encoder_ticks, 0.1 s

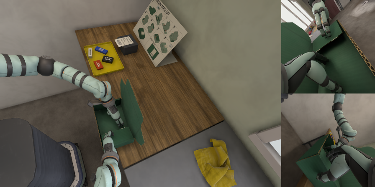R joints 34 44 -33 107 88 -58 -34, 481 -98 842, 35 20 -92, 8 97 25, 51, tips 13 7 105, 19 72 105, 4 71 105. L joints 55 29 -49 80 85 -65 -6, 532 21 794, 1 -2 -100, -36 93 -2, 76, tips 13 5 105, 18 -84 105, 3 -83 105. Torso joints 229. Base. Camera 446 -250 1557, 32 42 -85, 90 -41 14
2431,2546,1674,3269,3054,1384,1660,51,13,7,105,19,72,105,4,71,105,2678,2379,1485,2956,3020,1303,1984,76,13,5,105,18,-84,105,3,-83,105,229,0,0,2048

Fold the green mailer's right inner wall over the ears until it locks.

2550,2543,1591,3197,3096,1256,1775,50,13,7,105,18,70,105,3,71,105,2681,2372,1478,2939,3023,1296,1981,75,13,3,105,18,-84,105,4,-85,107,228,0,0,2048
